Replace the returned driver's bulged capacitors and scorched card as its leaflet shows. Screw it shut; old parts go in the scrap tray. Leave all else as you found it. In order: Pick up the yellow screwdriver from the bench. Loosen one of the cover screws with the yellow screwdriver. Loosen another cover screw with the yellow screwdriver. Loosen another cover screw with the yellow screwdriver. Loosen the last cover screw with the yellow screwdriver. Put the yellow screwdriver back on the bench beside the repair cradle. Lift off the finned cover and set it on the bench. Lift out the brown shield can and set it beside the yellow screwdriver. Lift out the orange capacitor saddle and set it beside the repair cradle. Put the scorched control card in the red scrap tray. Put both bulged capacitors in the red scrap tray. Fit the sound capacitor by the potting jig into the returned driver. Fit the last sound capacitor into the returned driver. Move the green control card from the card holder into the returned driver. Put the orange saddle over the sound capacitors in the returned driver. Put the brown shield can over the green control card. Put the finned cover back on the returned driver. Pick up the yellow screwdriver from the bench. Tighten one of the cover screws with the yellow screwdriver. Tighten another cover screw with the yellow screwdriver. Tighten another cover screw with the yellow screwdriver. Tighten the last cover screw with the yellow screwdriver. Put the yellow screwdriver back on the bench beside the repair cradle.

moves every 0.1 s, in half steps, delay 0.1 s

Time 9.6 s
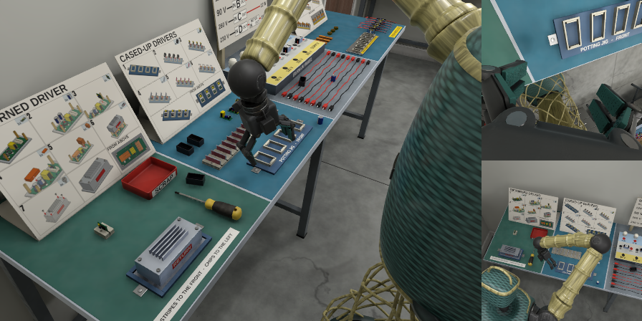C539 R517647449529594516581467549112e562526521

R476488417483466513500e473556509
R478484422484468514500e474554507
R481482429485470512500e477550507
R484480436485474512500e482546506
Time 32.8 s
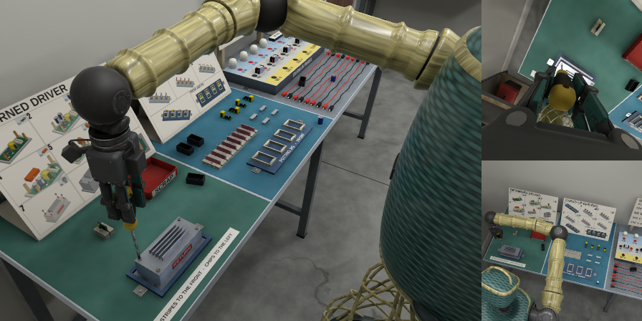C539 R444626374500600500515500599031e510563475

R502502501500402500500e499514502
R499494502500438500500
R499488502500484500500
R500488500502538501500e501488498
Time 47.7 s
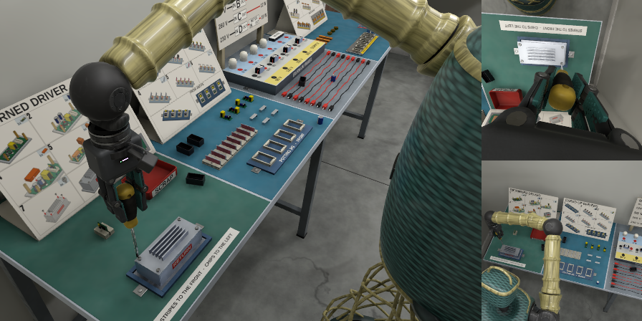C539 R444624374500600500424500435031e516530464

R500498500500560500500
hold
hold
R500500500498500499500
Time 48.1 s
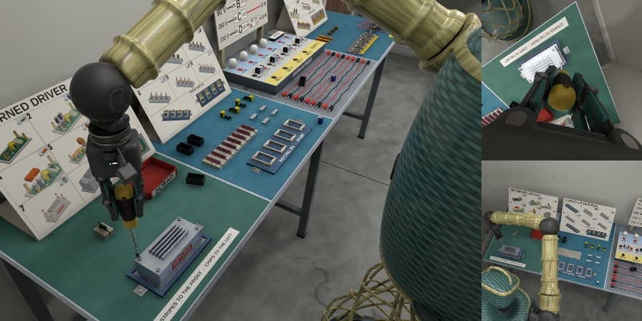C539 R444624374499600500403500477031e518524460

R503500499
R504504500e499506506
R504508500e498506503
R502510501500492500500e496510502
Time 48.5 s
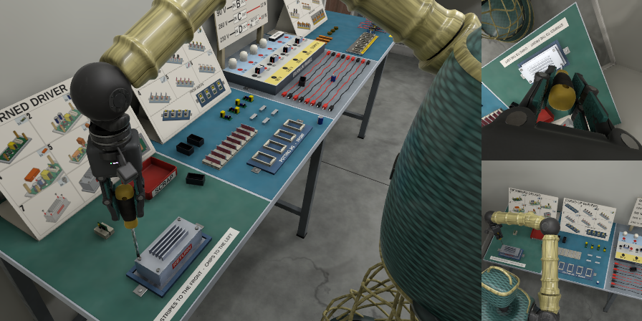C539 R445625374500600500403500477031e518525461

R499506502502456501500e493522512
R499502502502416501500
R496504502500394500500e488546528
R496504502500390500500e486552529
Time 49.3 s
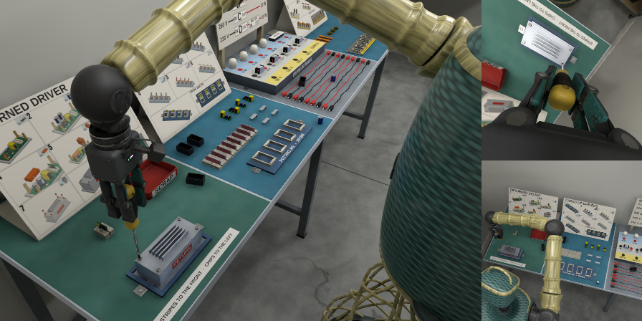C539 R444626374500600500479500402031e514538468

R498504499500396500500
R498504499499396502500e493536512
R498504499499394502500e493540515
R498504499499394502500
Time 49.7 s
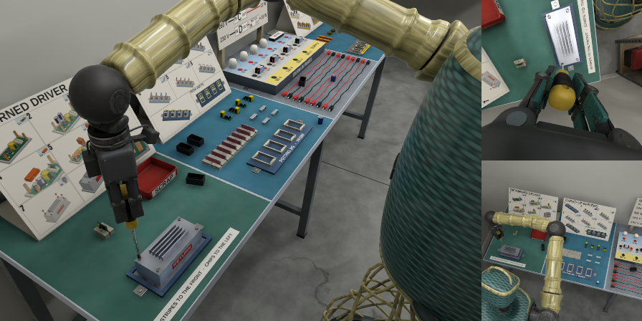C539 R444626374500600500554500416031e513545471

R500504500500396500500e495530508
R501504498502396501500e495532508
R501504498502394501500
R500504500500394500500e496528507
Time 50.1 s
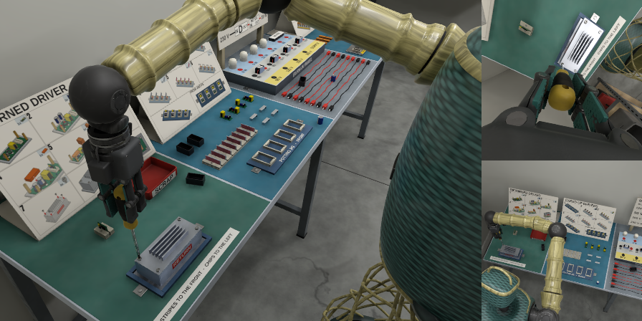C539 R444626374500600500597500477031e512552473

R500504500499396502500
R500504500499394502500e496528507
R501504498500394500500e495530504
R501504498500396500500
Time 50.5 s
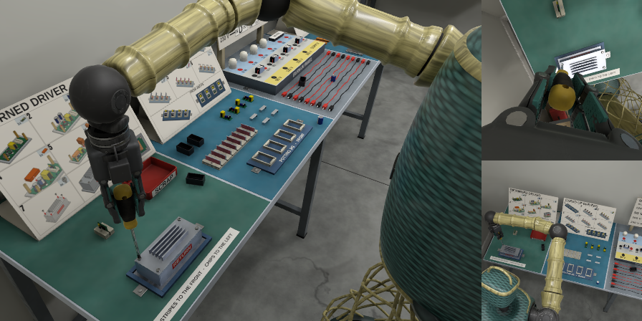C539 R444626374500600500585500552031e511557474

R503504499500396500500e499522506
R503504499500396500500e497528505
R502504501500394500500
R502504501500394500500e498520503
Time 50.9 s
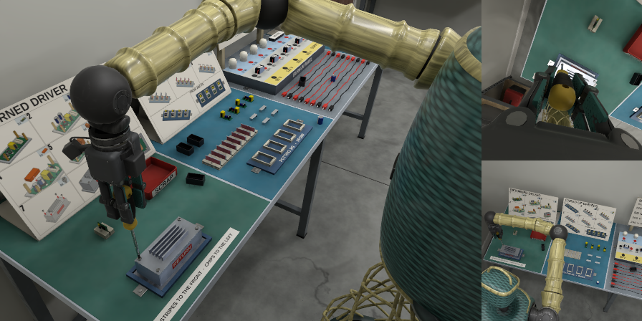C539 R444625373499600500525500597031e510561475

R502502501502402501500
R502494501502438501500e498506499
R499488502501484498500
R500488500501540498500e499492494
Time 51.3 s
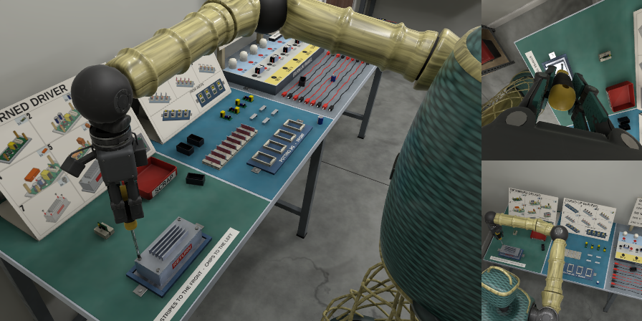C539 R444625374500600499461500592031e510564476

R501494498500582500500e500484496
R499500497502600501500e502482497
R498498499500602500500
R498498499500602500500e502480497
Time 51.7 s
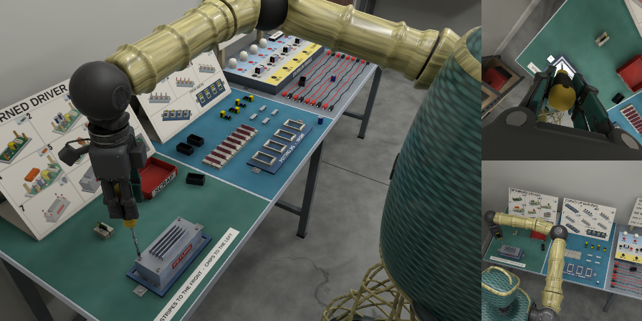C539 R444624374500600500509500600031e510561475

R500498500500604500500
R500500500501604498500e504482498
R500498500498604499500e502484497
R500500500498604499500e504480498
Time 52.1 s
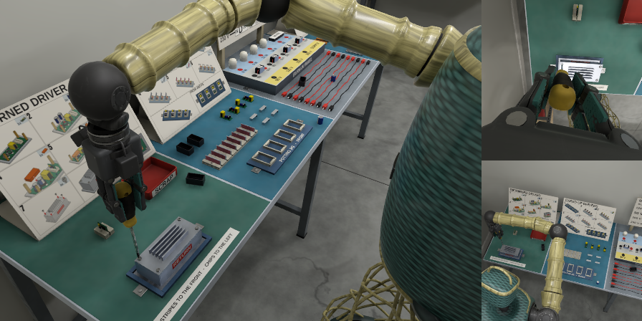C539 R444624374500600500575500566031e511556474

R499498502500602500500e505474496
R500498500501604498500e504476493
R500498500501604498500e504474493
R500500500500602500500e504474493
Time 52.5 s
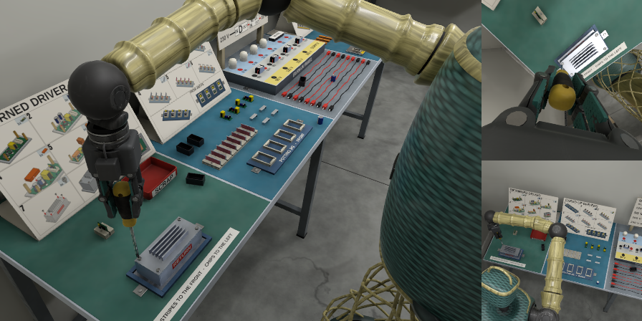C539 R444624374500600500600500494031e512552473

R500498500500602500500e508470495
R502498501500604500500e507470493
R502498501500604500500
R502498501499606497500e507466488
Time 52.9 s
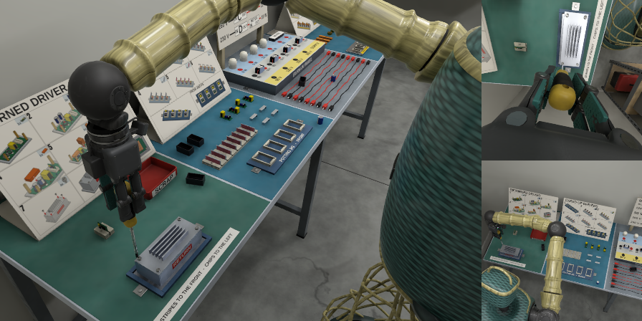C539 R444624374499600500567500426031e513546471

R500498500498608499500e506470490
R500498500500608500500e507466485
R503498499500608500500e507462481
R503500499501608498500e510460480
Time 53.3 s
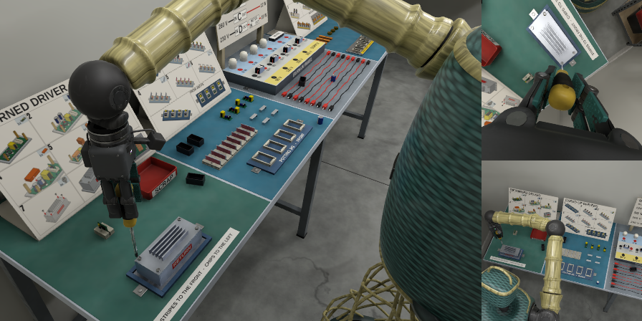C539 R444624374500600500494500400031e514538468

R503500499501608498500e509460478
R501500498500608500500e511460479
R500498500500608500500
R501498498500598500500e511460474
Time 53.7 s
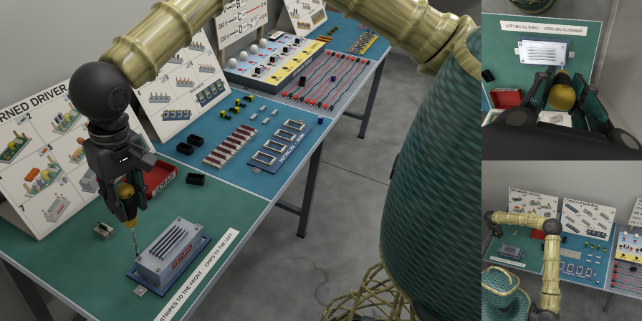C539 R444624374500600500424500435031e516530464

R501498498500558500500
R500500500500522500500
hold
hold
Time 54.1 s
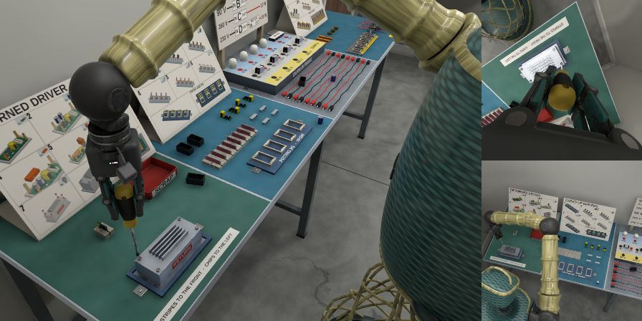C539 R444624374500600500403500477031e518524460

R503502499
R506504499
R503508499
R500510500500492500500
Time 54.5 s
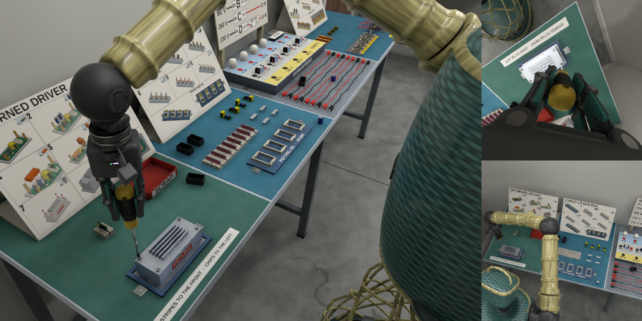C539 R445625374500600500403500477031e518524460

R499506502500456500500e494524517
R500502504499416502500
R498504503499394502500e488546530
R496504502500392500500e488548528
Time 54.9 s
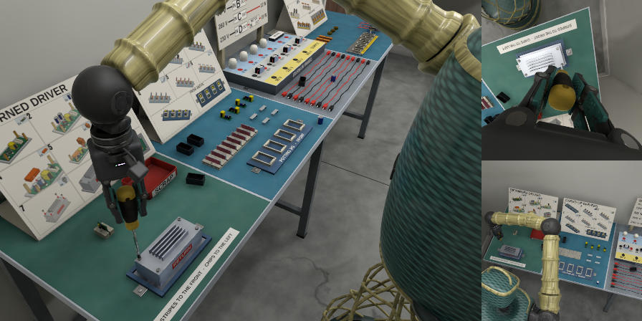C539 R445626374500600500415500447031e517528463

R497504501502390501500e488546523
R497504501500390500500e491544522
R497504501499392502500e492542521
R497504501499394502500e490540515
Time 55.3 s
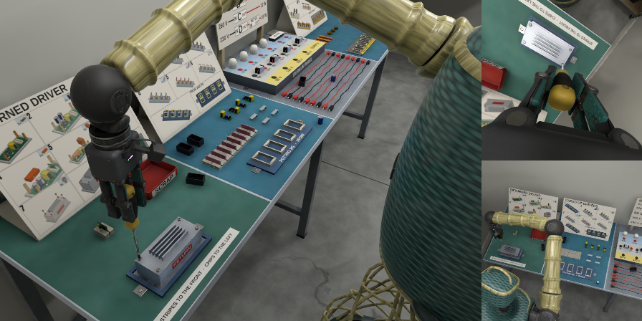C539 R444625374500600500480500402031e515537468

R498504499500396500500e493536515
R498504499500396500500e493536512
R498504499500394500500e492536509
R498504499499396502500e494532510
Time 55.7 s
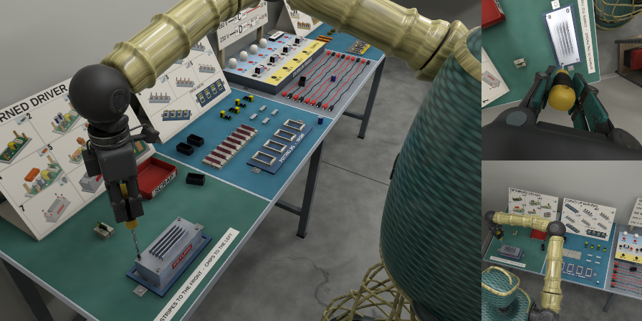C539 R444625374500600500554500416031e513545471

R501504498499396502500e495530508
R501504498501394503500e495530508
R501504498501394503500
R500504500500396500500e496528507
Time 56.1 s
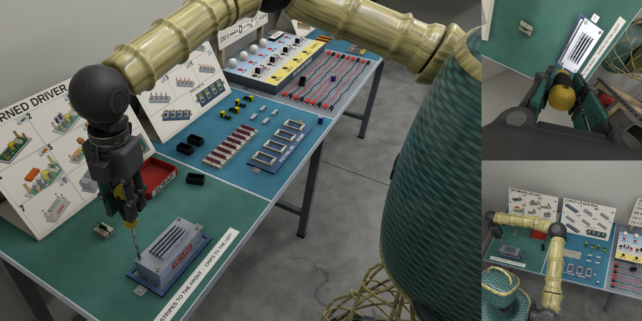C539 R444625374500600500598500478031e512551473

R501504498500396500500e496532507
R501504498500394500500e495528504
R501504498499396502500e497522505
R501504498499396502500e497524505
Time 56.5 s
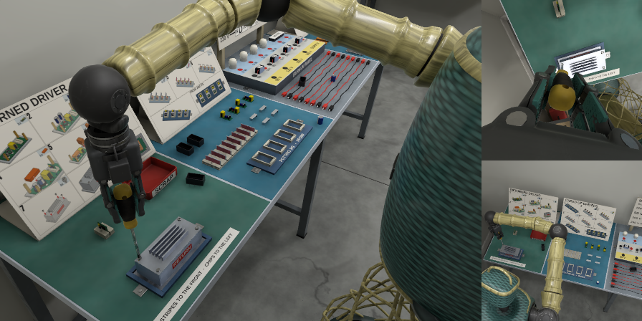C539 R444625374500600500585500553031e511557474

R501504498500394500500e496524502
R501504498500396500500e498522503
R503504499502396501500e498520503
R502504501501396503500
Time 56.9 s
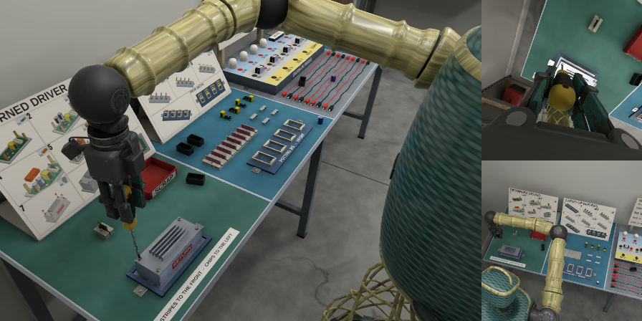C539 R444625374500600500524500597031e510561475

R502504501500402500500e497516501
R502504501501436498500
hold
R500504500
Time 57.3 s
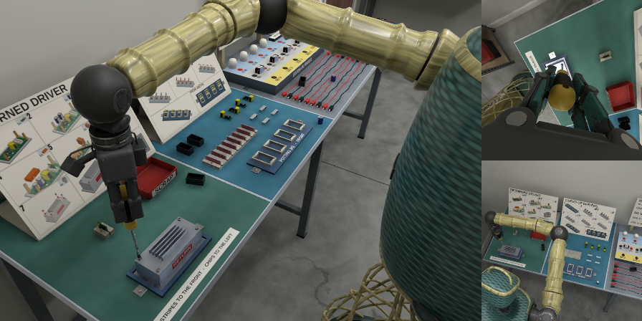C539 R444625374500600499461501592031e510564475

R500504500502500501500
hold
R500502500
R500492500
R500480500502508501500
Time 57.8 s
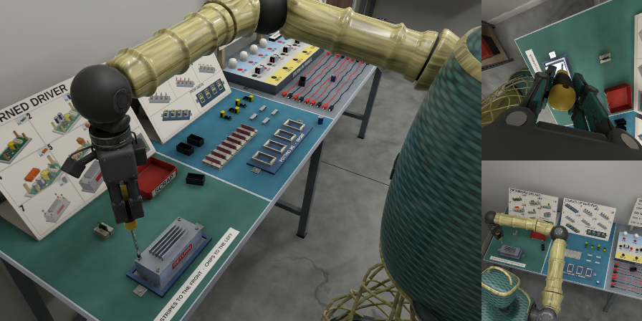C539 R444625374500600499459500591031e510564475

R500472500500542500500e500482496
R498474499501580498500e504478498
R498484499501600498500e503476495
R499492497500604500500e501478494
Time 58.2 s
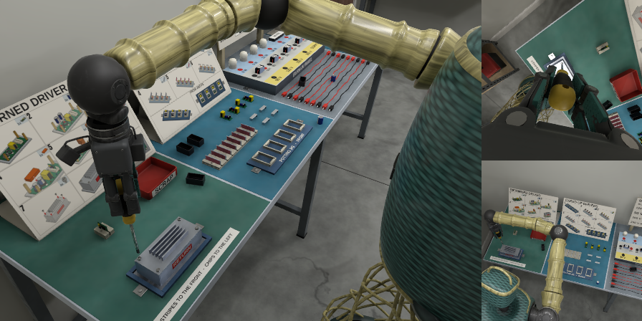C539 R444621374500600500489500599031e511560475

R502498497500604500500e504480498
R504498498500602500500e506476499
R507498497500602500500e503476495
R510498495500604500500
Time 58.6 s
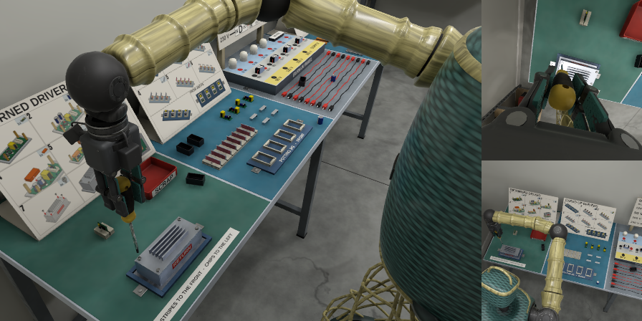C539 R444620373500600500562500579031e511555474

R511500493500604500500e507472497
R513498494499602497500e505476496
R513500494499602497500e506474494
R513498494500600500500e507468493
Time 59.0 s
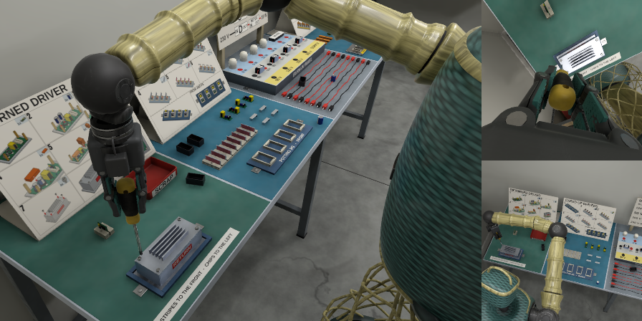C539 R447620372500600500599500514031e512550473

R516498493500600500500e507468493
R517496492500598500500e509466494
R516498493499600497500e509462489
R516500493499604497500e510460487
